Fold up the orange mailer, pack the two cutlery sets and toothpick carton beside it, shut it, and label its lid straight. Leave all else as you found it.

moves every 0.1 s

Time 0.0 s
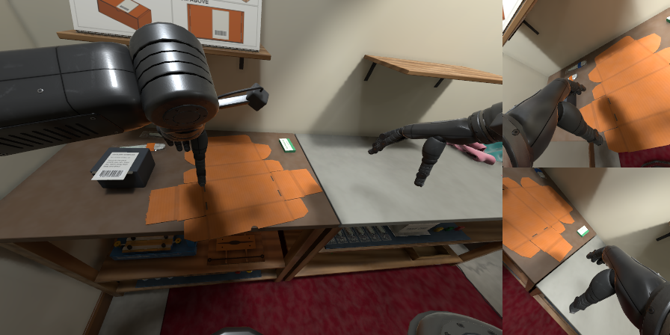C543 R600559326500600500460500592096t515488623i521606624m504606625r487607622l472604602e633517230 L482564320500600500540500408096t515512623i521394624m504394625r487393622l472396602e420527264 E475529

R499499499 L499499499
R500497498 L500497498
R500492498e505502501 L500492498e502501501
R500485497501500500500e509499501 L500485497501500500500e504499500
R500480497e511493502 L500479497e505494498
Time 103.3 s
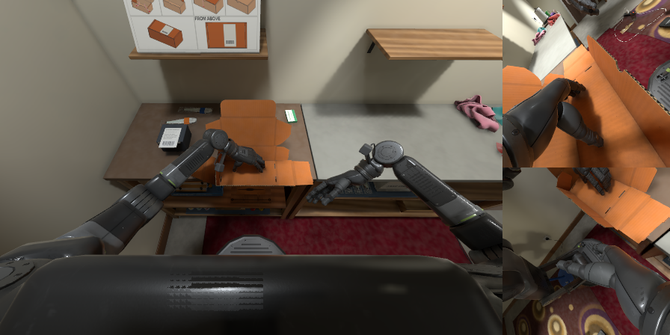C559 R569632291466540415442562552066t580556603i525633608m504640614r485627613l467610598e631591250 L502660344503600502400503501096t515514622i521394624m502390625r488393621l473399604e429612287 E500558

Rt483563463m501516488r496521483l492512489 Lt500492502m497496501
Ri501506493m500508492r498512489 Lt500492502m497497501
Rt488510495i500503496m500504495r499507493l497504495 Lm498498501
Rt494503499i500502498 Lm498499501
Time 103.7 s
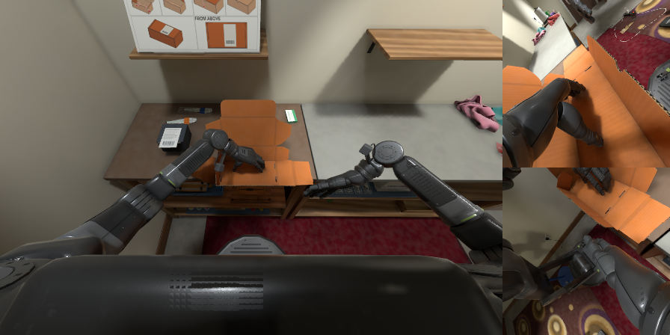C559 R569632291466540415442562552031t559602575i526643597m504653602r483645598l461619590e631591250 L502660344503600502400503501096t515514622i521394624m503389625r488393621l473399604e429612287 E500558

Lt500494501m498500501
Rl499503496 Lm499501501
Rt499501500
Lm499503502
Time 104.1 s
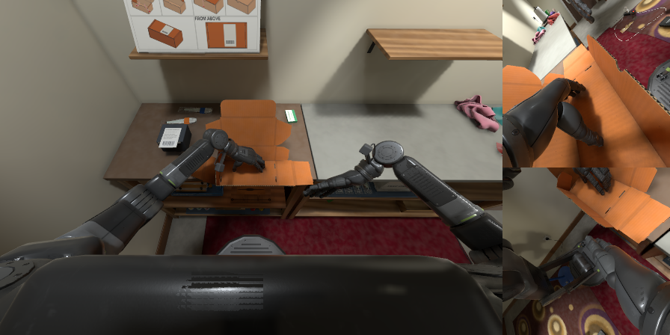C559 R569632291466540415442562552030t556604575i526644597m504653602r482645597l460620589e631591250 L502660344502600502400502501096t516513622i521394624m503389624r488393621l473398604e429612288 E500558

Rl500503497 Lm499504502
Rt498501500 Lm499505502
Lt499494501m499506502
Rt501500500l499502497 Lm499507503
Rl499502497
Lm500508503
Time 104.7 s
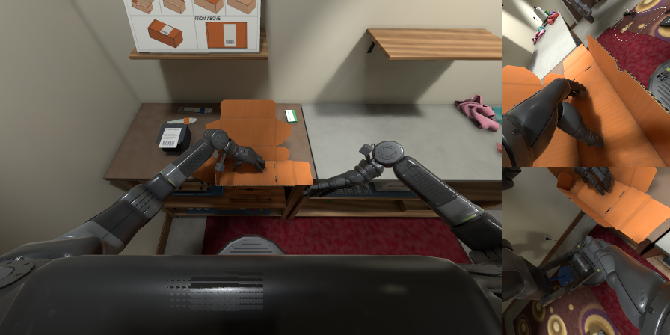C559 R569632291466540415442562552030t556604575i526644597m504653602r482645597l460622586e631591250 L502660344503600502400503501096t516514622i521394624m503389624r488393621l473398604e429612287 E500558

Rl500501498 Lt498493501m500509503
Lm500510503
Rl500502497 Lt498493502
Rt499500500 Lm500511504
Lt498492502m500512504
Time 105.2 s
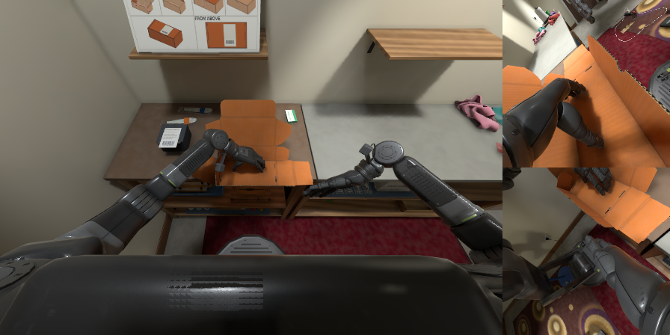C559 R569632291466540415442562552030t556604575i526644597m504653602r482645597l461621587e631591250 L503660344503600502400503500096t515516621i521394624m503391624r488393621l473398603e429612287 E500558

hold
Lt498492501m500511503
Lt498492501m500512503
Lm500513503
Lt498492502
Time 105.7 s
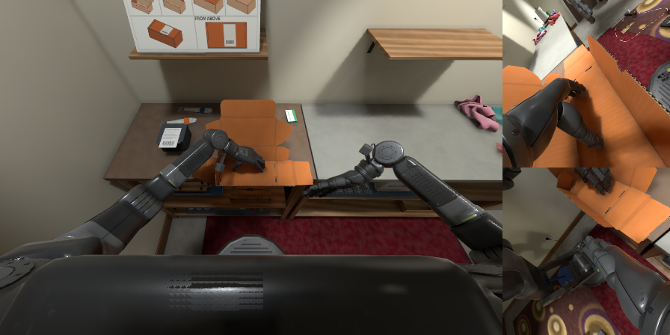C559 R569632291466540415442562552030t555604574i526644597m504653602r482645597l461622587e631591250 L503660344503600502400503500096t515515621i521394624m504391625r488393621l473398603e429612287 E500558

Lm500514503
Lt497491502m501515503
hold
hold
Lm501515503
Lt497491502
Lm501516503
hold
Lm500517503
hold
Lm501517504
Lt497491502m501518504
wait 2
Lm501518503
Lm501519503
hold
Rl500501498 Lt496492501
Rl499502497
Lm501520502
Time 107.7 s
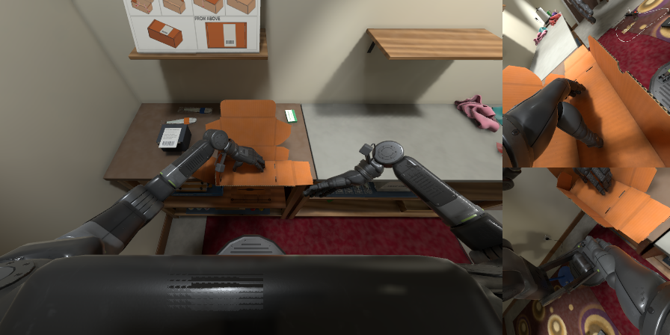C559 R569632291466540415442562552030t555604574i526644597m504653602r482645597l460622587e631591250 L503660344504600502400504500096t515515621i521394624m504392625r488393621l473397603e429613287 E500558

hold
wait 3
Lt497493502m501520503
Lt498493502
hold
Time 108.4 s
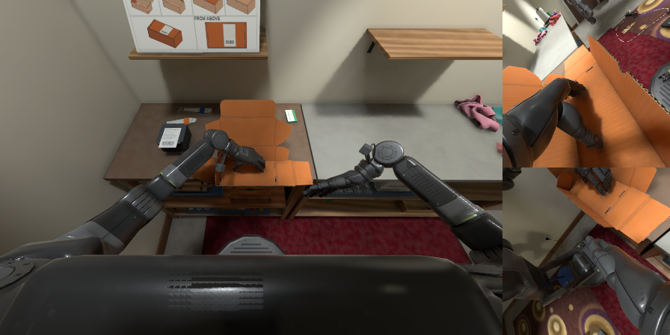C559 R569632291466540415442562552030t555604574i526644597m504653602r482645597l460622587e630591250 L503660344504600502400504500096t514516621i521394624m504394625r488393621l473397603e429613287 E500558

hold
Lt498491502
Lt498492501
Lt498492501
hold
Rl500502497
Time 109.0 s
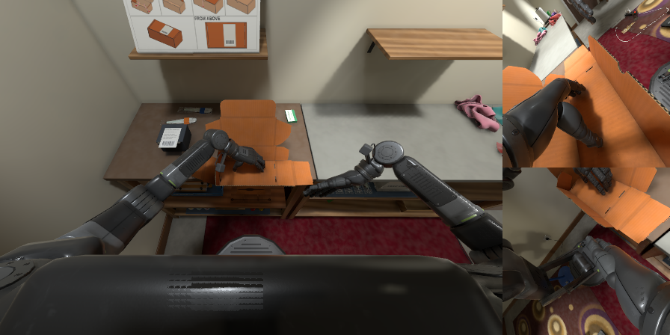C559 R569632291466540415442562552030t555604574i526644597m504653602r482645597l460622586e630591250 L503660344504600502400504500096t514514621i521394624m504393625r488393621l473397603e429612287 E500558

R496502504
R484512515
R472521524
R466521521 Lt499493501
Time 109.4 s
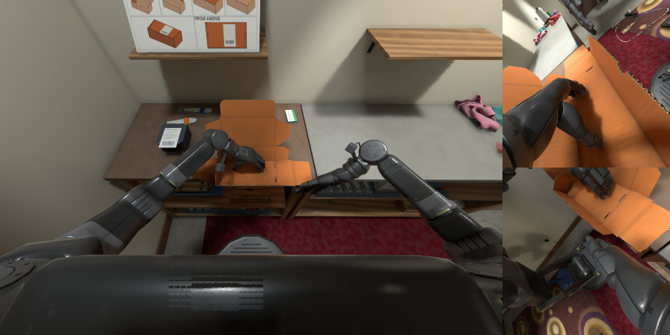C559 R563636296466540415442562552030t555604574i526644597m504653602r482645597l460622587e625597255 L503660344504600502400504500096t514514621i521394624m504393625r488393621l473397603e428612287 E500558

R469515513500499499500
R481508513 Lm501521502
R493502519
R499498525
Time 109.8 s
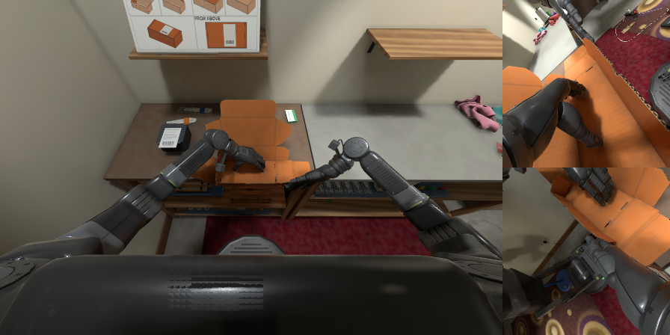C559 R555640303467540414442563552029t555604574i526643597m504653602r482645597l460622587e619603261 L503660344503600502400503500096t514514621i521394624m504393625r488393621l473397603e429612287 E500558

R499496526
R495493525
R491491523
R485492521i501500499
